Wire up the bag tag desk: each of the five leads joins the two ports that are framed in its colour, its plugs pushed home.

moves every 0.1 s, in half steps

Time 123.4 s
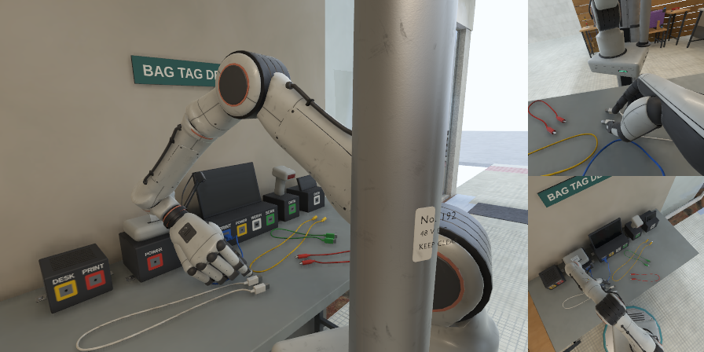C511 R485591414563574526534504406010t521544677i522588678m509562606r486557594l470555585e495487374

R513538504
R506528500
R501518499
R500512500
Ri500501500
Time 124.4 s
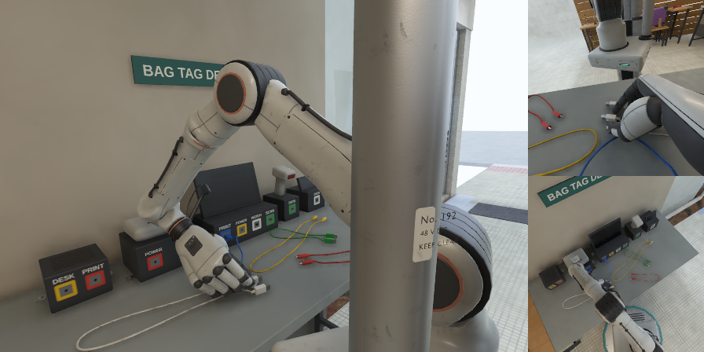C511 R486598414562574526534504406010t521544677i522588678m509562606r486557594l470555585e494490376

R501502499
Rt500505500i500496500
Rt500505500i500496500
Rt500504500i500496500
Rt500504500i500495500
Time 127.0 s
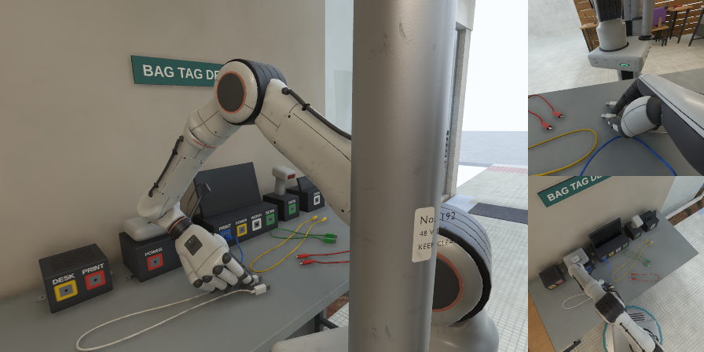C511 R486597414562574526534505406000t522554676i523582678m509564588r486561579l469559572e495488375

R507452510498500517500t504518494i503482493m500501497l500501498
R518446528486502536500t503512496i501487495m500501498l500501499
R528450543476500552500t503515495i501484494m500499500l500500501
R533464550474498557500t503518494i503481493m500499502r500500501
R533476550476496557500t503521493i504479492r500499501l501499501
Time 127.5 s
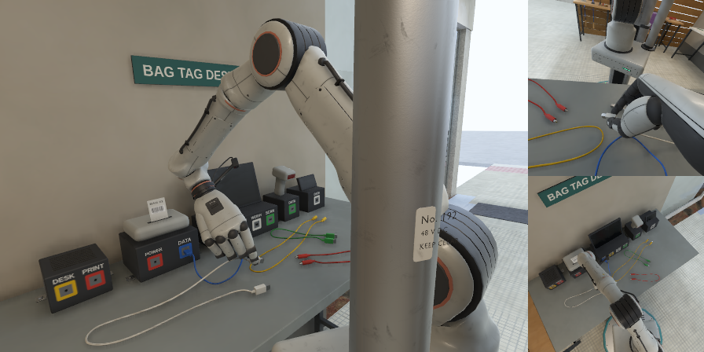C511 R489586420537592517533504406000t523554676i523582678m509564587r485562577l468561571e512475374

R534482551479494560500t502519493i503480493
R536488550486492561500t502520493i503479492
R536492550493488560500t502523491i503476490m500500501l501500501
R536494550499486559500t503525490i504474489
R534494551503484561500t503527489i505472488
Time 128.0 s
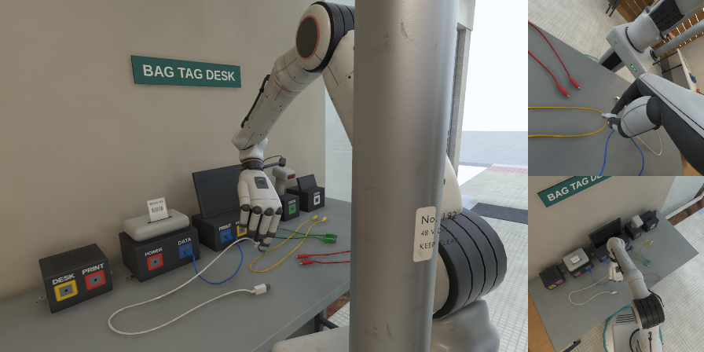C511 R495583434474597503536513408000t523554676i523582678m509564588r485561579l468560572e530469376

R536498550509484561500
R534502548516482556500i505473489
R533502550523482554500
R531504549527482553500
R530506550533480550500
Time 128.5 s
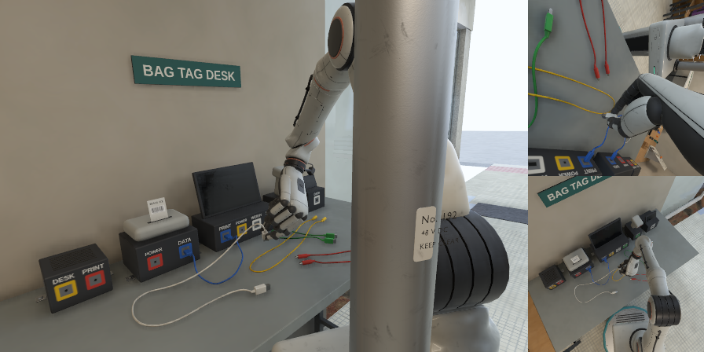C511 R501581449427567507535546418000t523554676i523582678m509564589r485561579l468560572e543469379

R529508551538480547500
R527510550542480543500
R527512550546478538500
R523514552549478532500
R522516553553480528500
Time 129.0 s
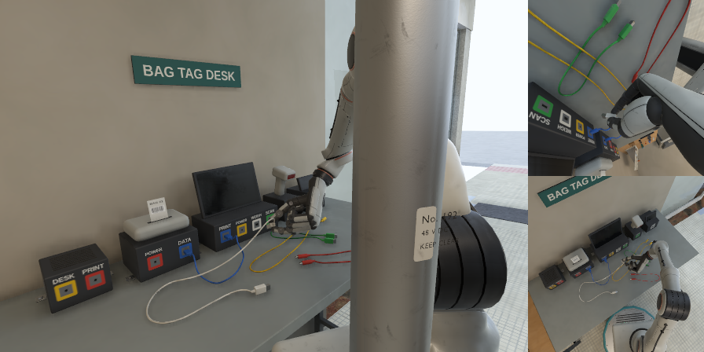C511 R507582463405530508522584451000t523554676i523582678m509564589r485561579l468560572e553473385

R514524552550480522500
R503534549540484516500
R493536540526490508500
R488526522511494502500
R489514509
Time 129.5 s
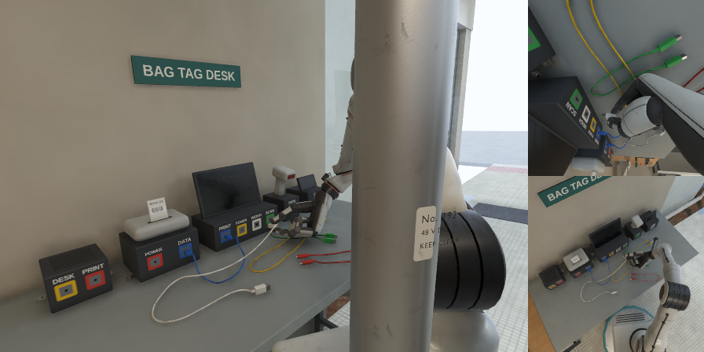C511 R508588475401514502513597482000t523554676i523582678m509564589r485561579l468560572e556482394

Rt502523491i504475490
Rt502516495i503482494m500501499l501500500
Rt501510497i502488496r500501499
hold
Rm500500501
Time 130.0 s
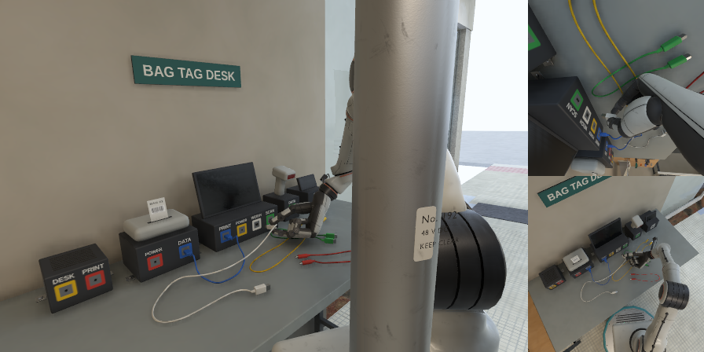C511 R508589475401514502514597482000t522553676i523582678m509565588r486562579l469560572e556482395

Rr500499500
R500500497
hold
R499500499
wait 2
R489508512507500504500
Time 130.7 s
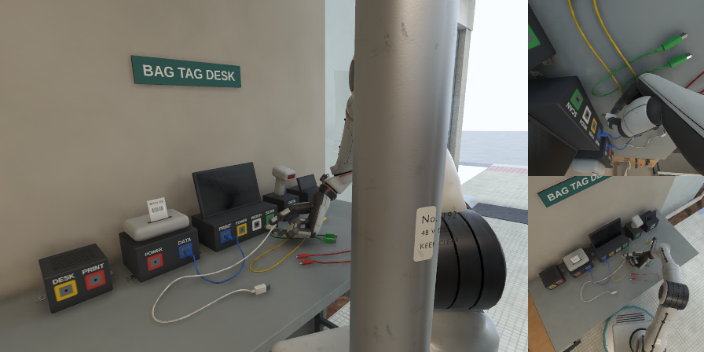C511 R507589475401515502514597482000t522553676i523582678m509565589r486561579l469560572e556482395

R475516523514500508500
R471514528511500505500t501513496i501486495
R475504526506500503500t500517494i502483494m500499500
R481502520t501520493i503480493
R486502515t502523492i504478492
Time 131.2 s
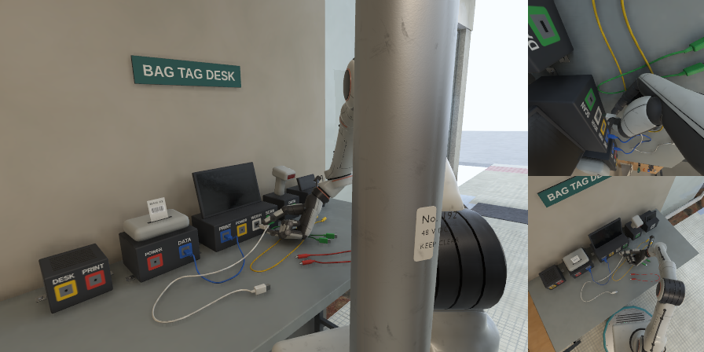C511 R501591482401511502510599489000t522554676i523582678m509564589r486561579l469560572e554486399

R492502509t503525490i505475490
R495500506t503528489i505472488
R496500504t503528489
R496500504
R496500502
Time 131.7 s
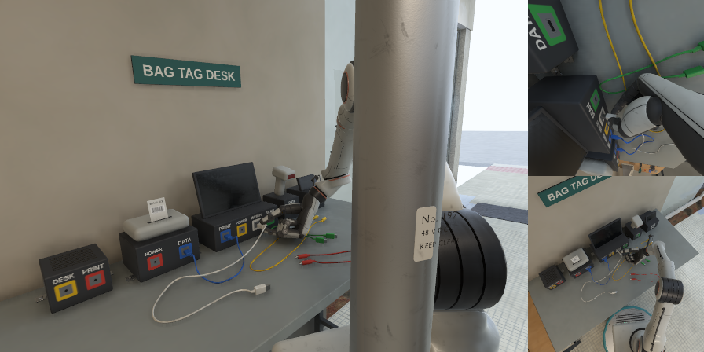C511 R499591483401511502510599489000t521554676i522582678m509564588r486561579l469560572e553487399

Rt503525491i505475490r500501500
Rt503528489i505472488
hold
hold
R493498504496504496500t504530488i506469487
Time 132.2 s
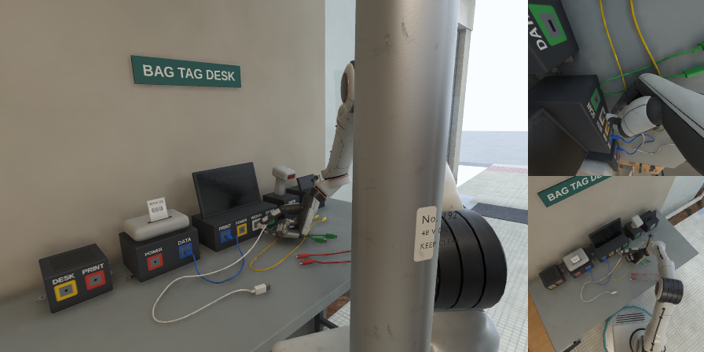C511 R499591483401511503510599489000t521554676i522582678m509564588r486562579l469560572e553487399

R489494509490506490500t504532487i506468486
R485492510488506489500t504532486
R483492512488506489500i506467485
R482492513487506491500
R479492516488506489500
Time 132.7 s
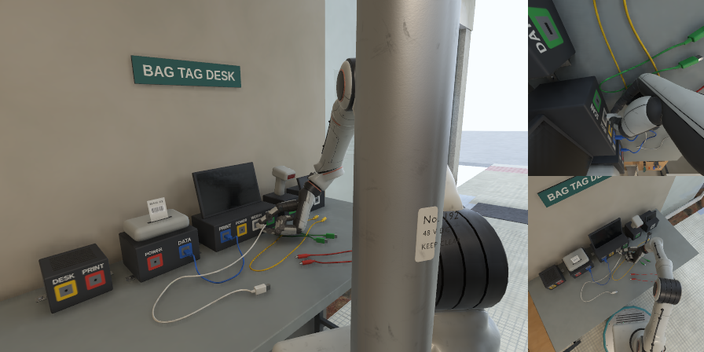C511 R498590485402520505518596478000t519557675i524584678m509564589r486562579l469560572e550486399

hold
R488496507499502499500
R488496507
hold
hold
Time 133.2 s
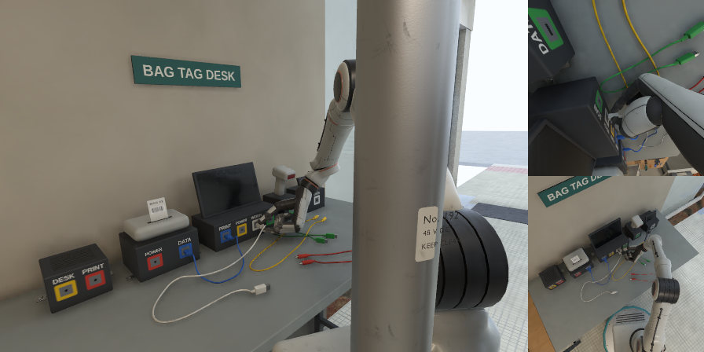C511 R497590486403525506522594473000t516559674i524585679m509564589r486562579l469560572e549486399

R485494510499502499500
R482490513494504495500
hold
hold
hold
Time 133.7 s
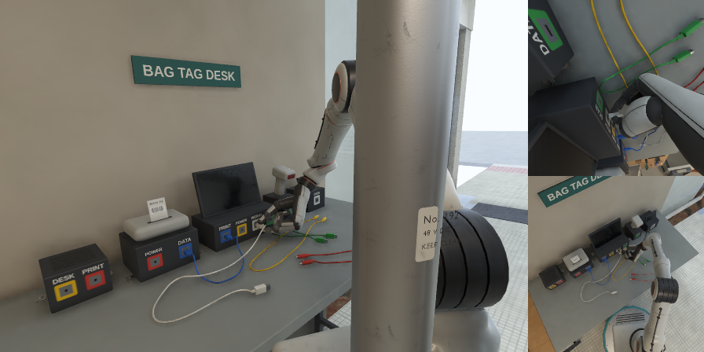C511 R497590486404528506525592469000t515561673i524586679m509564589r486562579l469560572e549487400

R481490512499504499500
R478488515494504495500
hold
hold
hold
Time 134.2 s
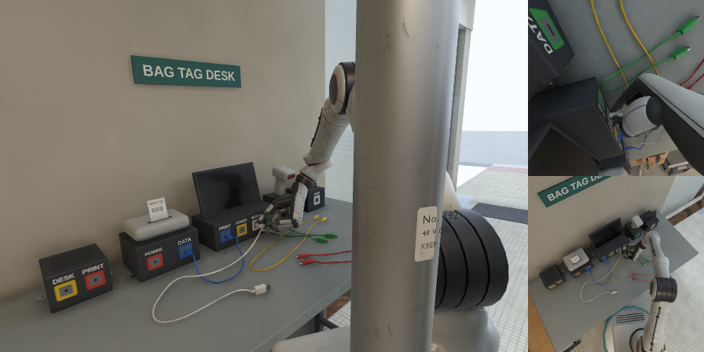C511 R496590487405532506528590465000t514563672i525587679m509564589r486562579l469560572e547487400

hold
R489496506
R493500502
R496504499
R498506496t508518493i503470489
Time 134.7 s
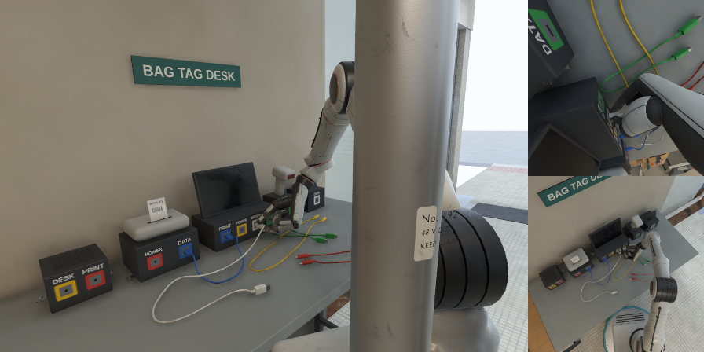C511 R496590487405531506527590466000t514562673i525586679m509564588r486562579l469560572e548487400

R498506496t502507498i500490497
R498504496t499501499i499502500
R501502496t499501499i498503500
R504502493t501500499i500503500
R511502491t501500500i500503500
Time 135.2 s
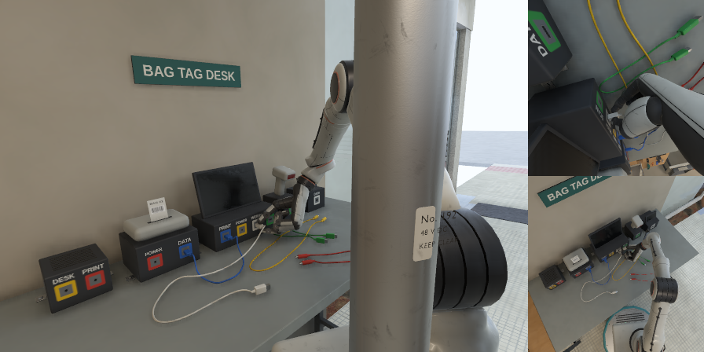C511 R497590487405530507526590466000t514559673i524589679m509564589r486562579l469560572e548487400

R518500492t501493501i499505500m500499503r500499502l500499502
R518498495t505488502i498502499m500499508r500500505
R518494498t507485503i498500499m500498512r500498505l501497507
R531486496t505491502i498498499m500498510r500497509l502496506
R547478494t503500502i499496500m499500509r500496510l501497510
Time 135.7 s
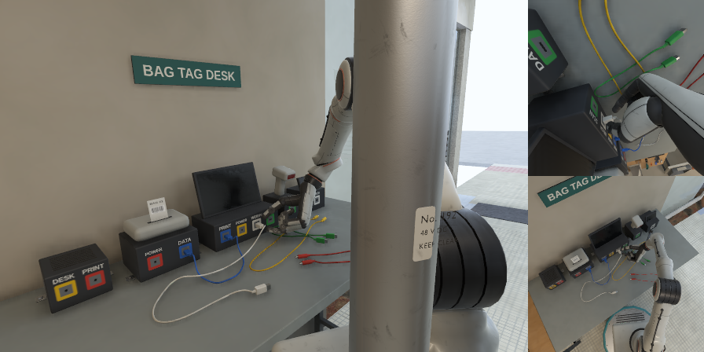C511 R503589485405530507527590466011t520544676i522592678m509561600r486559586l469556578e550485398

R542476487499500499500t501504501i500491500
R528480482497498497500t501505500
R512490487t500506500i500493500
Ri500496500
Rt500501500i500499500
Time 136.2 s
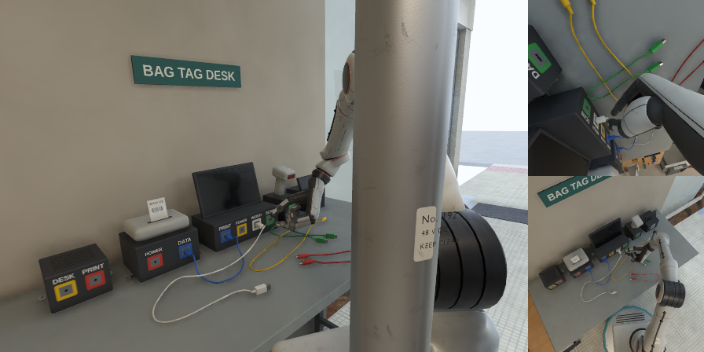C511 R509585483405532506528590465000t521551677i523581679m509562605r486557593l469555585e553483396

Rt500505498i501493498m500500499r500500499l501501499
Rt500501500i500499500m500500501r500500501l501500500
Rt500501500 B503494500
Rm500500501r500500501 B508484500
Ri500501500 B515473500
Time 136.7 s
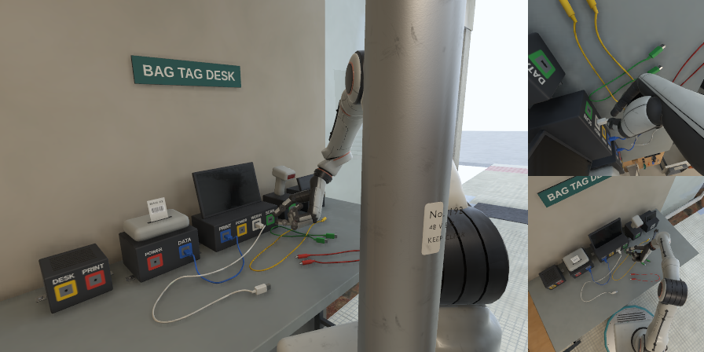C511 R513585486405532506528590465000t521553676i523580679m509562606r486557594l470555585e555483398

B520463500
B525455500
R503500500 B527450500
B530445499
B531443499
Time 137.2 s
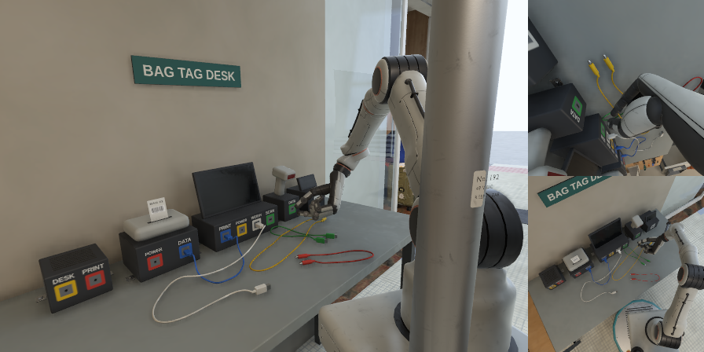C511 R536585506405532506528590465000t521553676i523580678m509562606r486557594l470555585e577483417

B530445500
B528447500
B525453500
B522459500
B518468500
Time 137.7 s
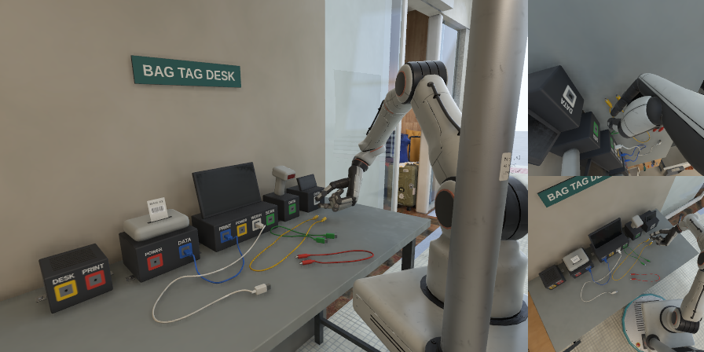C511 R556585524405532506528590465000t521553676i523580678m509562606r486557594l470555585e600483437

B511479499
B505490499
hold
hold
hold
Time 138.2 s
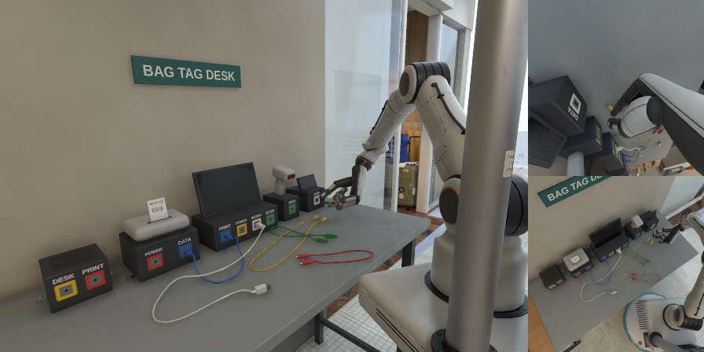C511 R561585528405532506528590465000t521553676i523580678m509562606r486557594l470555585e605483442

hold
R501494499
R500486497
R495470490497508494500
R488458478490518488500
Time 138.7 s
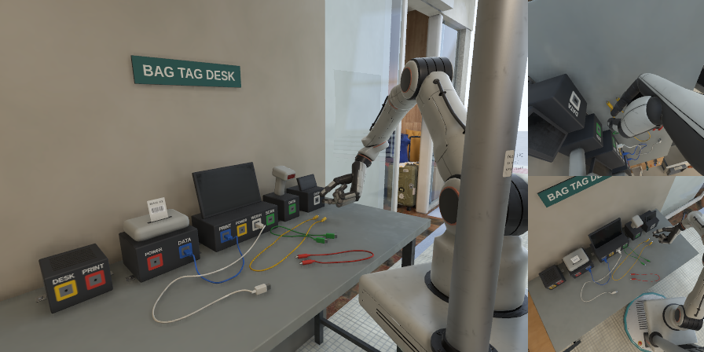C511 R561581527407535510529588462000t521553676i523580678m509562606r486557594l470555585e604480439

R478460463482530478500
R469472451475540468500
R464480445472546466500
R464486447472548466500
R466488452473544467500
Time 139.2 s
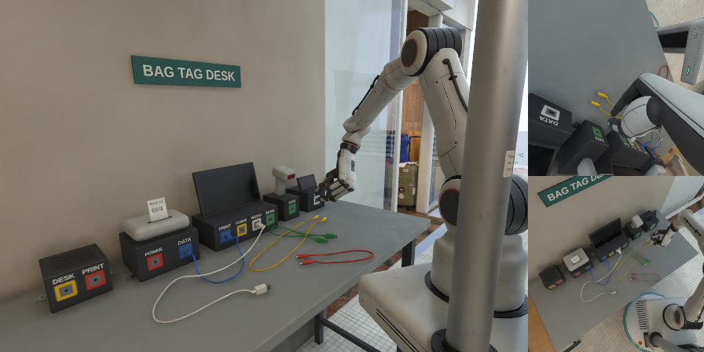C511 R554576516430564532530567432000t521553676i523580678m509562606r486557594l470555585e596468423

R465488453472544468500
R463490452472544468500
R463492454472542468500
R463492457472542468500
R463494457472544468500
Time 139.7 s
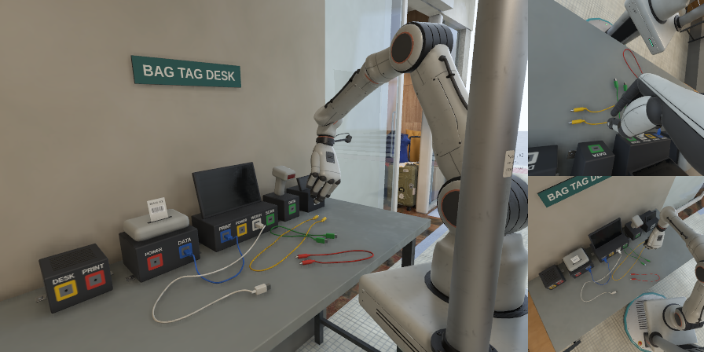C511 R546574503469589534513540409000t521553676i523580678m509562606r486557594l470555585e588466418

R462494456472546468500
R463496457471544470500
R462496459472546468500
R463498460472546468500
R463498460471546467500
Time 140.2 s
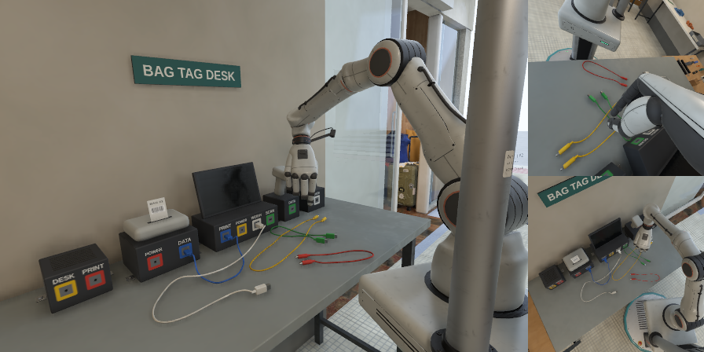C511 R539573492506598518483519403000t521553676i523580678m509562606r486557594l470555585e578472425

R465500462471546467500
R465502462471548467500
R468506461472546468500
R473516464472542471500
R481524468477536475500
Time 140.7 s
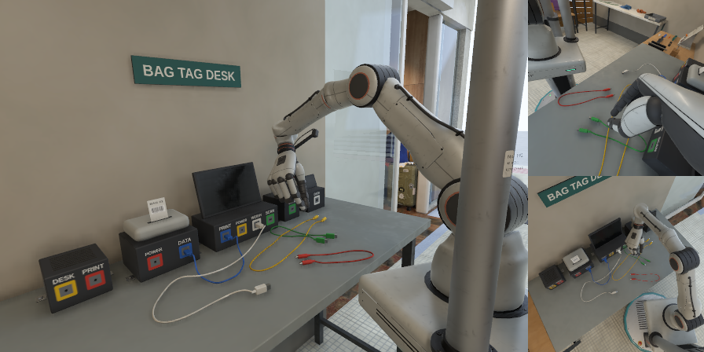C511 R532574479539590481445506416000t521553676i523580678m509562606r486557594l470555585e569484434

R492526479487522485500
R500520492496508496500
R504510498
R503504500
hold
hold
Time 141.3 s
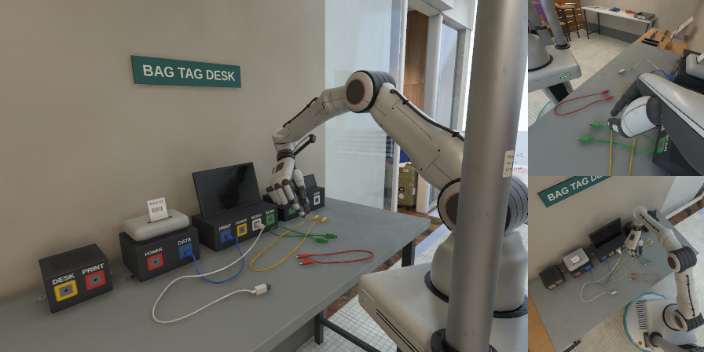C511 R531577477541588475440505420000t521553676i523580678m509562606r486557594l470555585e567487437

R512514493t500494500i499506500
R525530485t500492500i499508500
R539550476504498498500
R543564472510496495500
R536562476511496497500
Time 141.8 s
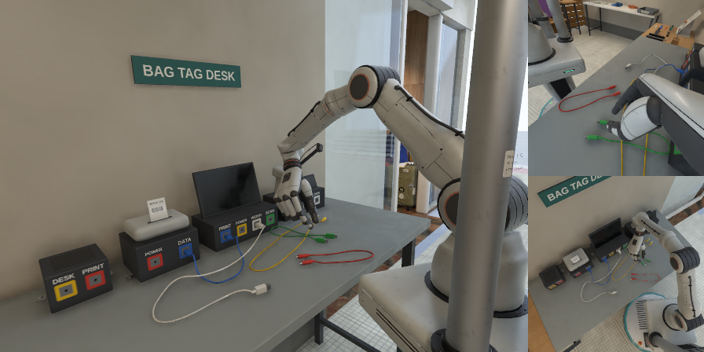C511 R539587473543587478441509420008t521545676i522587678m509562606r486557594l470555585e569484435

R519548485510498498500
R508536494506498500500
R503528497
R500518500
R500512500
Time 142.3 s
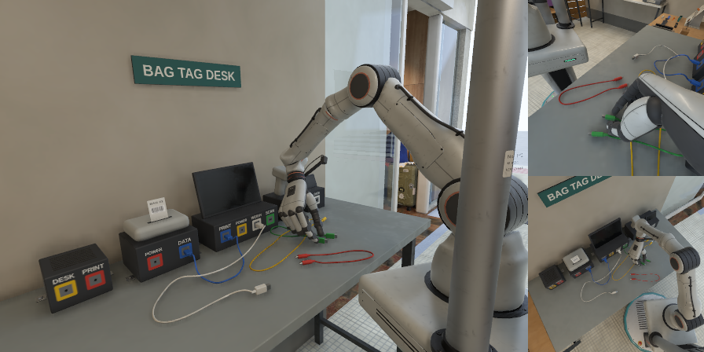C511 R541596471544588482443513419008t521545676i522587678m509562606r486557594l470555585e569484435

hold
hold
R501502499t500503500i500498500
R503502497t500505500i500495500
hold
R503504500t500504500i500495500
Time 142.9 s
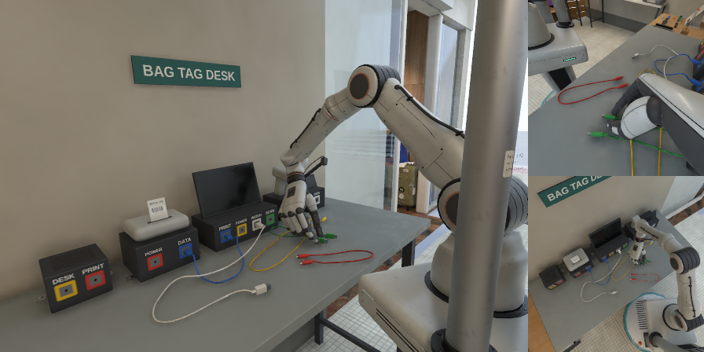C511 R541597471544588482443512419003t521548676i522584678m509562606r486557594l470555585e569484435

Rt500503500i501495500
Rt500503500i501495500
Rt500504500i500497500
Rt501516495i502484494m500500497r500501498l500501498
Rt504532486i506468484m500499495r500500496l501500496
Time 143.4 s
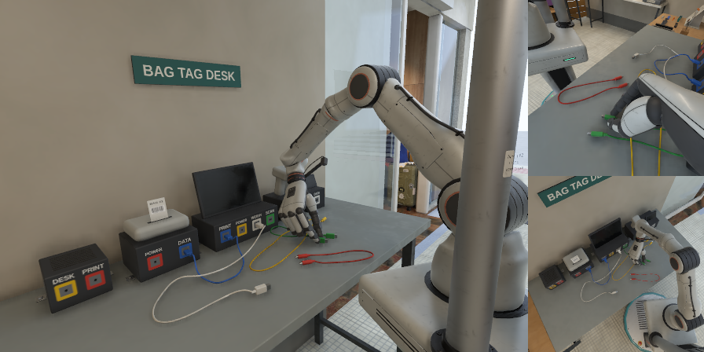C511 R541598471544588482443512419000t522553677i523579679m509562605r486557594l470555584e569484435

Rt506545477i510455474r500500496l501501496
Ri509456475m500500495r500500496l501501496
R501500499t504538483i508461480m500500495r500500496l501501496
Rt504535485i507464482r500500496
Rt503529488i506469486m500500496r499501496l500501497
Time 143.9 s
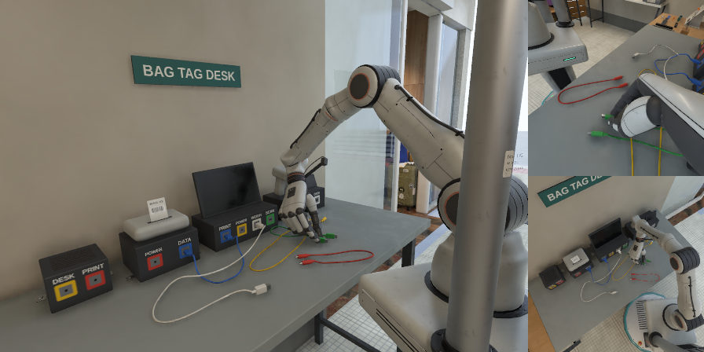C511 R541598471544588482442513419000t522555676i523578678m509562597r486557587l471557578e569484435

R501500499t502522492i504476490m500500496r499501496l500501497
R501496499t501515495i503482493m500500496r500501496l500501497
R501490499t501514496i503483494m500500496r500501496l500501497
R501474499501498501500t501513496i503484494m500500496l500501497
R500460500504492507500t501513496i502486495m500501497r499502498
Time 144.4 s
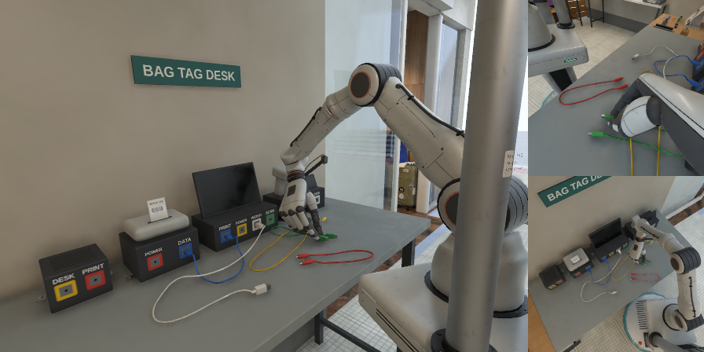C511 R542595471544588483443513419000t522553676i523578678m509562592r486558581l469559573e570483434

R494458500512474519500t501513496m500502497l500501499
R492466500519456532500t501512496i502487495r499502499
R492478500525450537500r500502499
R494486503524448539500t502515495i503484494
R494492503524448539500t501517494i503481493
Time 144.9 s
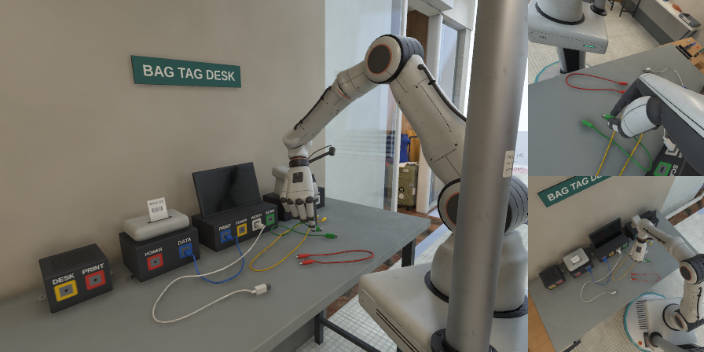C511 R538588473517598512473516405000t522553676i523578678m509564589r486561579l469560572e576470420

R495494506524450539500t502520493i504479492
R495494506524448539500t502523492i504476490
R496496507525448537500t503525490i505474488
R496498507525450537500t503526490i505473488
R496498507524450536500
